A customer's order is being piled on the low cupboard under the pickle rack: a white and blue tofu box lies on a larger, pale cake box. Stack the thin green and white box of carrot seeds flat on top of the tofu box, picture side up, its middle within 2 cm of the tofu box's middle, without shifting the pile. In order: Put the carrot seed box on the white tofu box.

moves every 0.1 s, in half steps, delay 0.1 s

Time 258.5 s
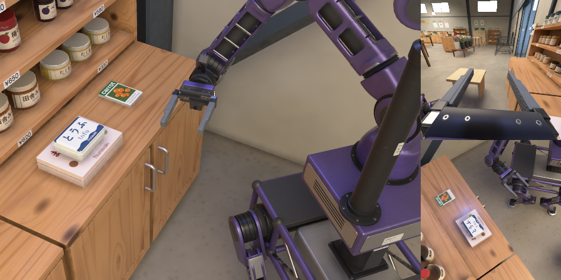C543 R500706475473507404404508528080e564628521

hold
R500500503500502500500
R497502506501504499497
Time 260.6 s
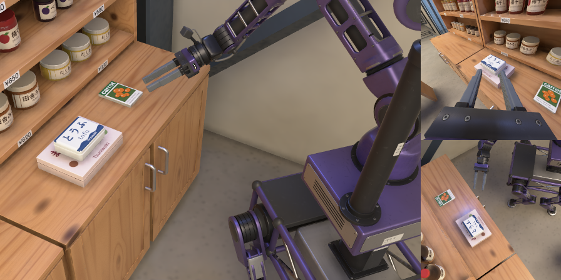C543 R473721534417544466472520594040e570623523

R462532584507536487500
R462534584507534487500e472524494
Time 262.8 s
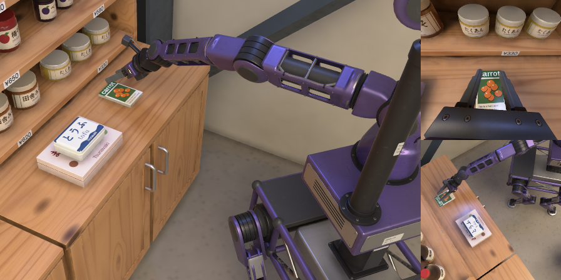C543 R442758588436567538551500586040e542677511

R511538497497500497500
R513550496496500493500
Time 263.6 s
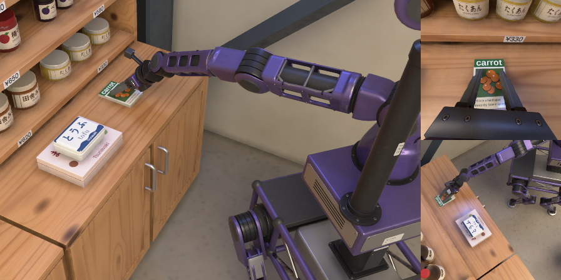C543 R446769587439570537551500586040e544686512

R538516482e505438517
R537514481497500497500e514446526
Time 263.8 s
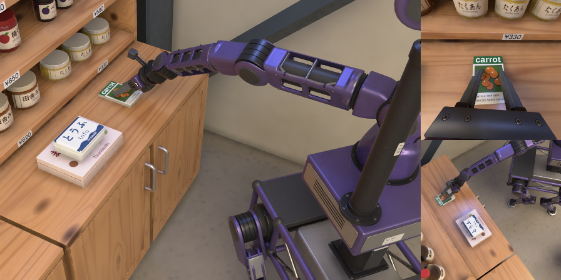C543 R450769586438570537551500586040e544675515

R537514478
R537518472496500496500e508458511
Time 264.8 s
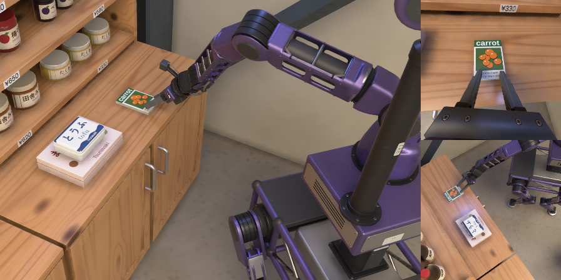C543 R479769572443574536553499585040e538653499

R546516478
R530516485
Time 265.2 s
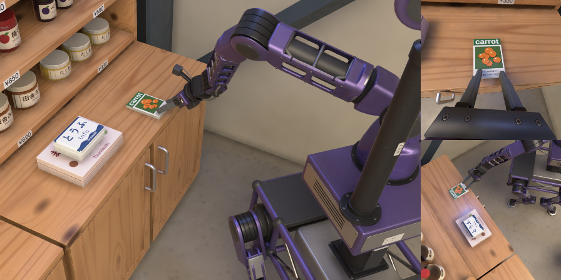C543 R486769568443574536553499585040e537651496

R510516496
hold
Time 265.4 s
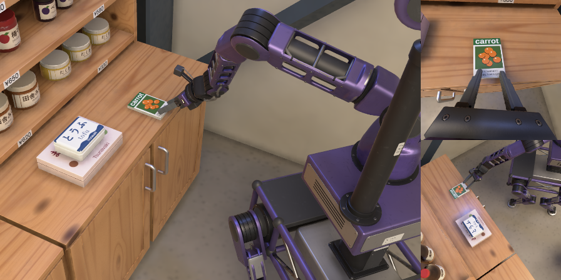C543 R486769568443574536553499585040e537651496

hold
R509502497
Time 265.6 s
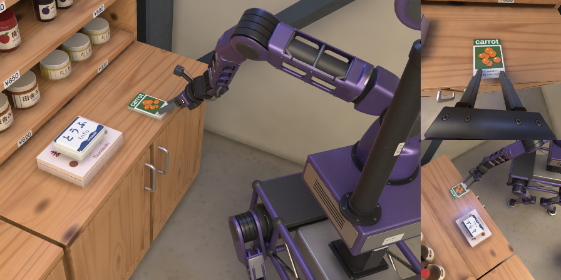C543 R486769568443574536553499585040e537651496

R506488497497500494500
R486482503493496490500
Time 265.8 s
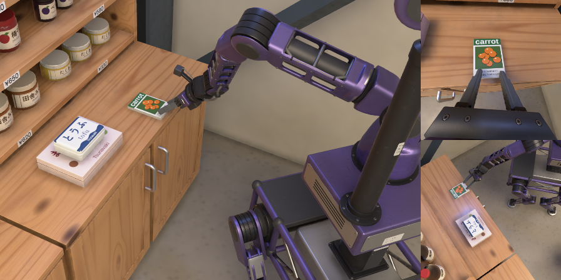C543 R487769568444575536553499584040e537650496

R467480512492494486500
R470488515493494487500
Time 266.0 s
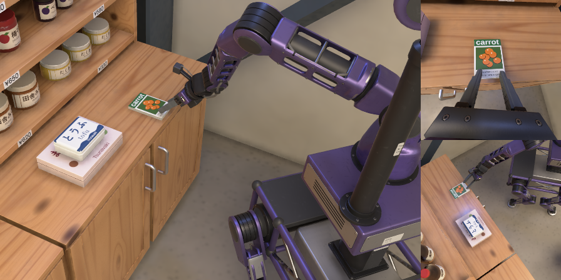C543 R484767568447578533552499585040e541645502

R477494511494496491500
R483502505494496491500
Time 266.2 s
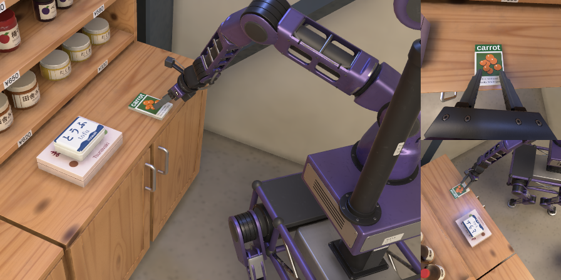C543 R482766570449581531551499586040e543645505

R480498508496496493500
R479494512496496496500e512510524
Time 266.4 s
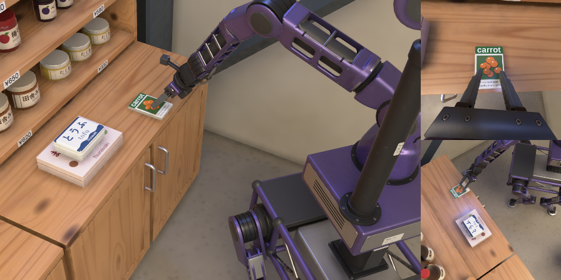C543 R480766570452583528550499587040e547644512

R479500510496496493500e485522490
R472510511492492486500e457552458
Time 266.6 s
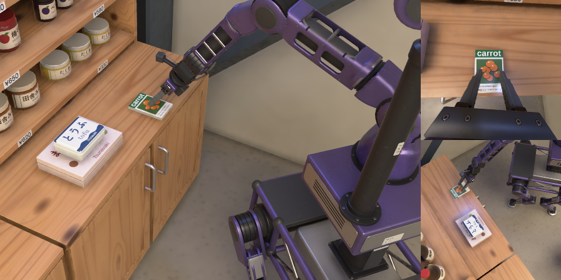C543 R477765572453584526548499588040e547646514

R462512518489492480500
R463516514492494483500
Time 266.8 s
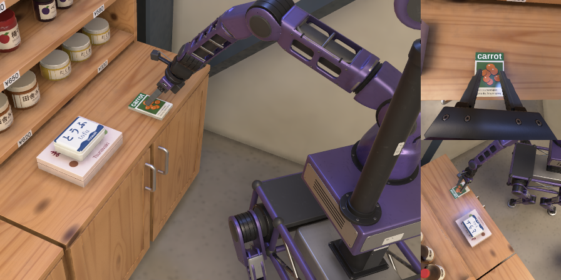C543 R473766574457588522545500589040e542655508

R470520509496496493500
R481522507499498499500
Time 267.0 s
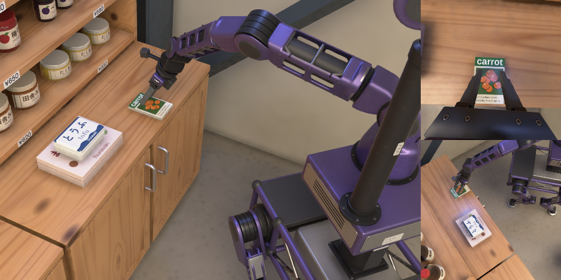C543 R470768575461590519543499590040e541660507

R493520504
R506516497
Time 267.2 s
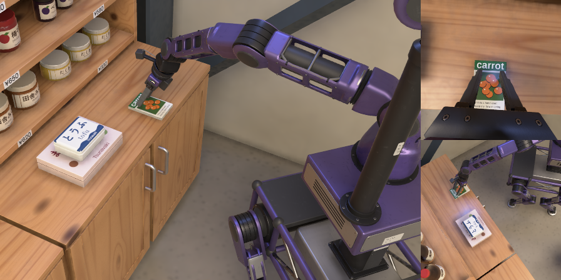C543 R468770576462591518543500590040e540665508

R519518490500502500500
R540518481497504497500
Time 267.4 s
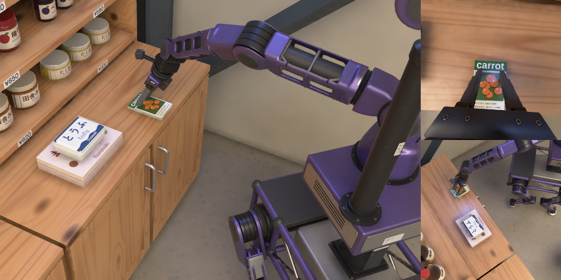C543 R467770576461590519543499590040e540665508

R557518473497504494500
R560518473
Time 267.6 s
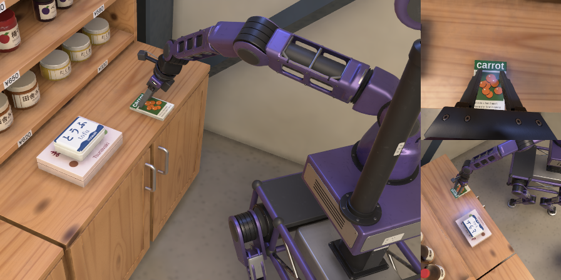C543 R472770574462590520544499590040e541658507

R553520474494502494500
R540518481
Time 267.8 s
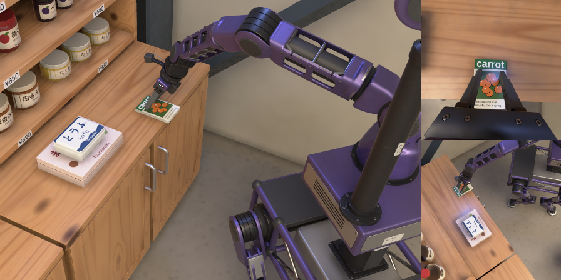C543 R476770572462591520545499589040e541655507

R526518486
R517518492
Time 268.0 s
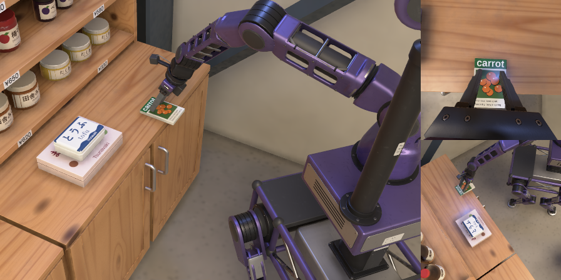C543 R479770571463591519545500589040e542652508

R513518493
R511518495499500496500
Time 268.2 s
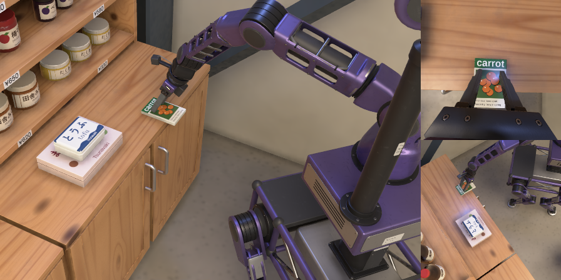C543 R480770570463591519545500589040e543651508

hold
hold
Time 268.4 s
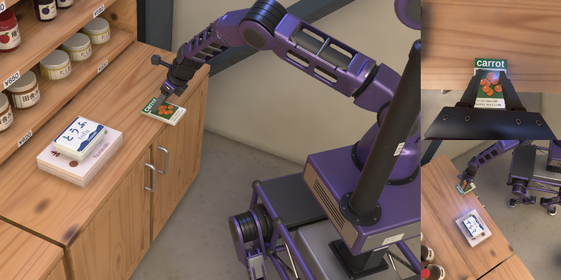C543 R480770570463591519545499589040e543651508

R511504495496502499500
R511492495493504501500
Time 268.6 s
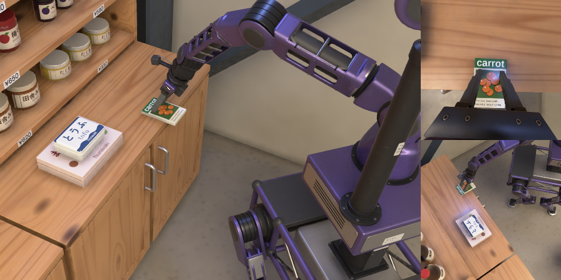C543 R480770570463591519545499589040e543650508

R507484496488510511500
R506478497485516522500
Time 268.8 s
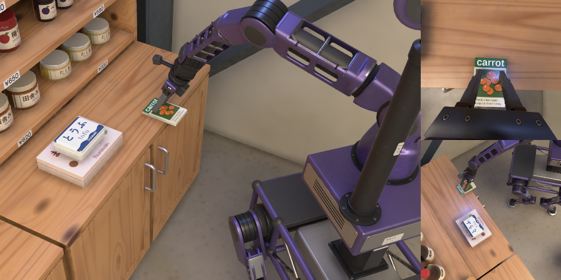C543 R481769570463591518546502589040e543649508

R511478497484520527500
R514480495483520528500
